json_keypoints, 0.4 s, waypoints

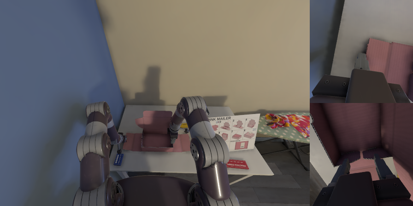R 455 -127 862, 2 0 -100, 100 -1 2, 67. L 469 274 804, 48 1 -88, 1 -100 -1, 0. Base. Camera 23 3 1646, 73 1 -69, 2 -100 0
{"right": {"points": [452.9, -126.6, 981.7, 411.6, -126.1, 860.8, 498.8, -127.0, 862.5]}, "left": {"points": [411.9, 273.2, 909.0, 469.3, 264.0, 803.5, 469.2, 284.0, 803.6]}, "base": [0.0, 0.0, 0.000]}

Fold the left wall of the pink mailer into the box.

{"right": {"points": [454.0, -126.3, 974.5, 411.2, -125.5, 854.0, 499.4, -126.4, 855.0]}, "left": {"points": [412.3, 251.7, 948.3, 469.4, 242.2, 842.7, 469.4, 262.2, 842.8]}, "base": [0.0, 0.0, -0.001]}
